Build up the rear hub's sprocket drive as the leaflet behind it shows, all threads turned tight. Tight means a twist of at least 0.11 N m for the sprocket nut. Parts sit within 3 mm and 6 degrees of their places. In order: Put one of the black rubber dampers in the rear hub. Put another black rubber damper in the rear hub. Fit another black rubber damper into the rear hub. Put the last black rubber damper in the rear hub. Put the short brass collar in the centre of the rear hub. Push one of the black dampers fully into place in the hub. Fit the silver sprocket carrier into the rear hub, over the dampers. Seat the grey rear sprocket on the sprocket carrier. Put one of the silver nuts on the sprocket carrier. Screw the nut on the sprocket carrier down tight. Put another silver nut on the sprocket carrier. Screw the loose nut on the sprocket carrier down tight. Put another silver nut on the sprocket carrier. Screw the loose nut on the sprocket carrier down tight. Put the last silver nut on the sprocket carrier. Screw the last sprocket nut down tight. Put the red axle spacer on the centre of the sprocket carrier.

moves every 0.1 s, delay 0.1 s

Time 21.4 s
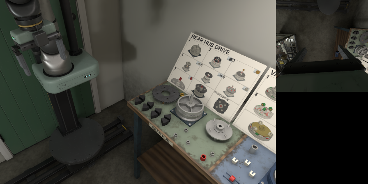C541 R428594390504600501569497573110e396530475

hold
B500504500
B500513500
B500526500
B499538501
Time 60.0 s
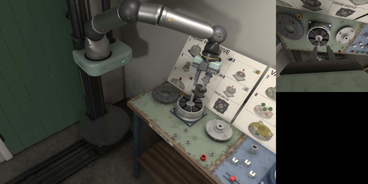C541 R570650434484596479577499437031e492575466

R491534539517532478500e459491480
R493535538514531476500e457488485
R493534537510531475500e463483495
R494533533507529476500e478480505
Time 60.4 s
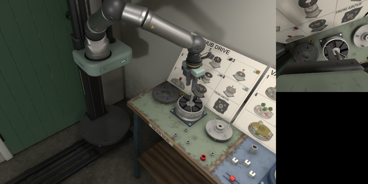C541 R566664451513599504539499408031e475570459

R494534526505524479500e498479516
R495530517503515486500
R498521509502506494500
R499512502501502498500
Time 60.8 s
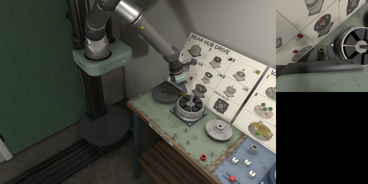C541 R563678462543591501504499400031e473562464

hold
R500501501
hold
hold
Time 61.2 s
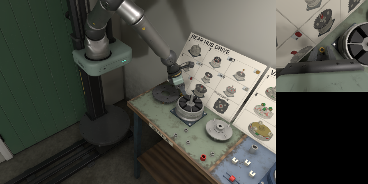C541 R563681463544590501502500400031e475563465

hold
R501505500
R501509500
R501511500
R501510500
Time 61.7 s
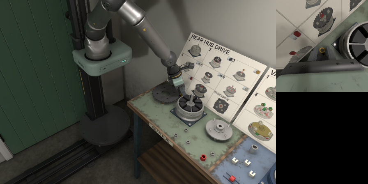C541 R563684463544590501503500400031e477563465

R500506500
hold
hold
hold
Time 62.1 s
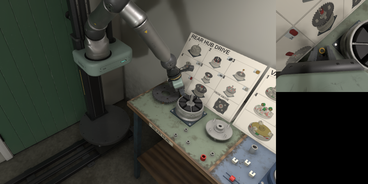C541 R563686463544590501503500400031e479565465

R500500500500500500486
hold
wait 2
R500499500
R500494500
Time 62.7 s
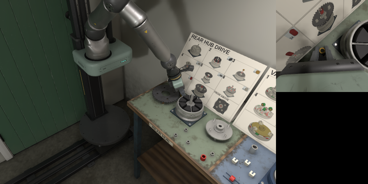C541 R563686463544590501503500400021e479565465

R500487499
R501475494500502500500
R502465488500504500500
R502461477500508500500
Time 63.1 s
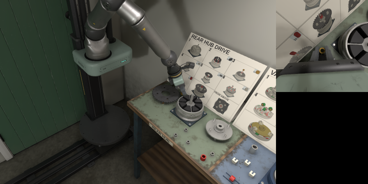C541 R564680462544590501501500400021e475562465

R502461466500511500500
R503462461500512500500
R504463461500513500500
R504464463500513500500e492496501
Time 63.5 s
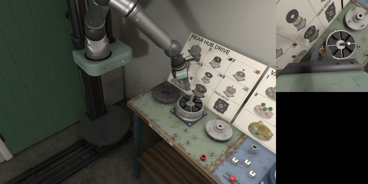C541 R565665451544590495488500401021e466558466

R503467464500512500500
R502479470500509500500
R502493479500507500500
R501504489
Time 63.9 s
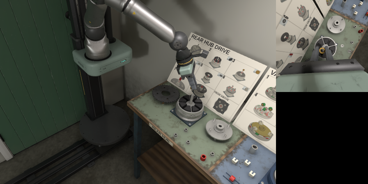C541 R566649433542590487469501405021e464557466

R500510497499501500500
R500508500
hold
hold
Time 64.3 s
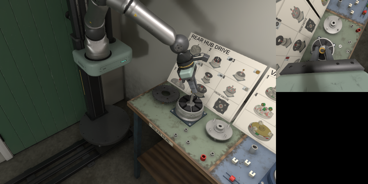C541 R566652430541590485466500406021e466558465

R499505500
R499509500500500499500
R500510500
R500511500
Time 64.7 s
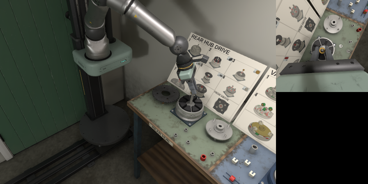C541 R566654431542590485466500406021e466558465

R501516500
R500521500
R500524500
R500524500
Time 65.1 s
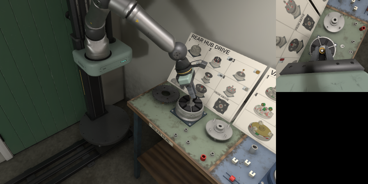C541 R566661430542590485466500406021e468561464

R500519500
R499513500
R500506500
hold
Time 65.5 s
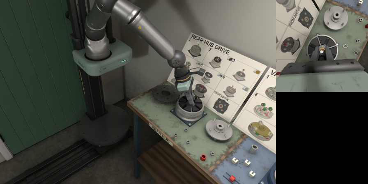C541 R566670430542589485466500406021e472564462

R500500500
hold
R500500500500500500510
R500500500500500500503
R500499500
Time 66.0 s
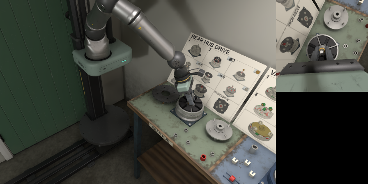C541 R566670430542590485466500406026e472564462

R500494500
R500484500
R500470500
R501460500501500501500e485489505
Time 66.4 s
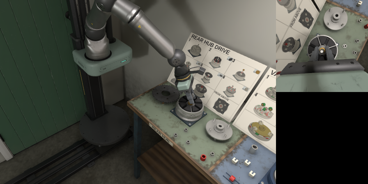C541 R566666430542590485466500406024e471562463

R503460502502500506500e493493504
R506469505504500511484
R513489511508500520500
R516510514510500527500
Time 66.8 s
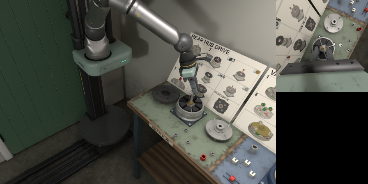C541 R567650431534593488466500406016e469559465

R515529513508500524500
R508538509505500515500
R502532503502500507500
R501521501
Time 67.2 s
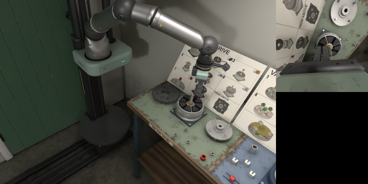C541 R573660437502600500466500406006e489575464

R500509501500500500500
R500503500
hold
hold
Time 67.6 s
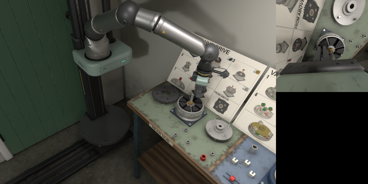C541 R573666437500600500466500406006e491578463

R500504500
R500508500
R500510500
R500509500
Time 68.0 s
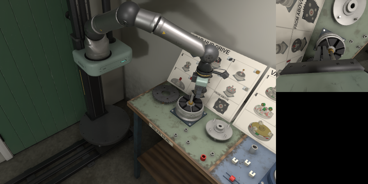C541 R573667437500600500466500406006e492579463

R500508500
R500508500
R499509500e499506496
R499510500
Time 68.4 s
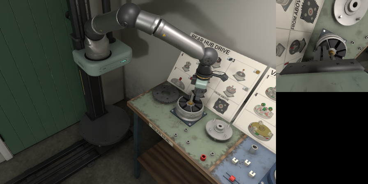C541 R573670437500600500466500406006e492580463

R499509500
hold
hold
R499502500
R501495497500501499500
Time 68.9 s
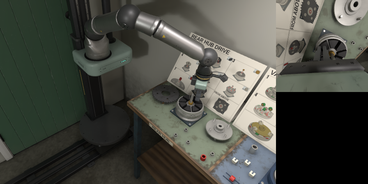C541 R573671437501600500466500406006e492581462

R507490486498503495500
R516486472495505489500
R523489459493508485500
R527492450491510482538
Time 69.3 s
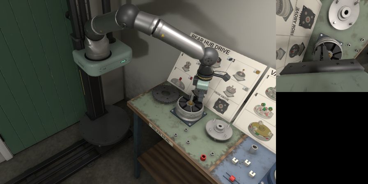C541 R577667430509600497462500408006e491580461

R528493447490510481500
R527494449490509481500e500515491
R522506458491507485500e503519492
R516518470493505490500e506520494
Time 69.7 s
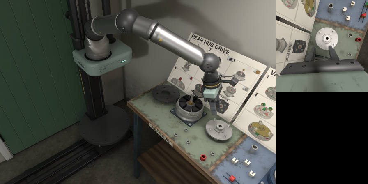C541 R589664408533592480448500414044e491586458

R509520486496503494500
R503517496
R500510500
hold
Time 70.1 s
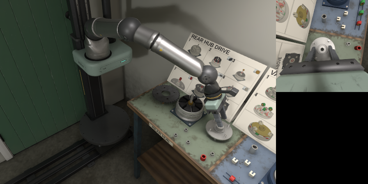C541 R593671400541587473444500417044e493592456

hold
hold
R500507499
R500513499
